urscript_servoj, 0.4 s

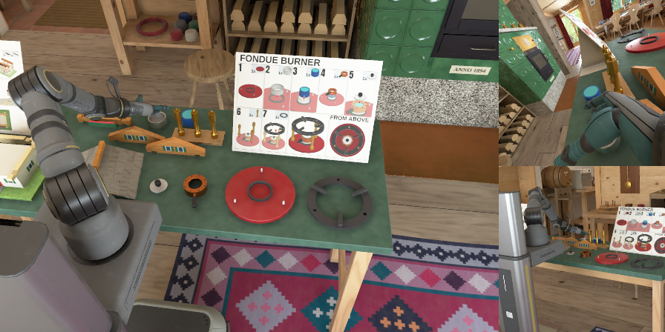R joints -40 61 -22 86 110 -41 42, 625 72 67, 90 -6 -43, -19 -95 -26, 61, tips 13 -11 103, 13 89 104, 5 37 62. Torso joints 570. Base. Camera -402 -422 936, 66 12 -74, 14 -99 -3
servoj([-0.6953, 1.0717, -0.3838, 1.5055, 1.9220, -0.7197, 0.7338])
rq_move(63)
set_thumb([0.013, -0.011, 0.103])
set_index([0.013, 0.089, 0.104])
set_middle([0.005, 0.037, 0.062])
set_torso([0.570])
set_base([0.000, 0.000, 0.0000])

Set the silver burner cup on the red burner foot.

servoj([-0.4550, 1.0426, -0.0395, 1.2970, 2.1813, -1.1687, 0.1090])
set_thumb([0.013, -0.010, 0.103])
set_middle([0.005, 0.036, 0.063])
set_base([0.000, 0.000, -0.0001])
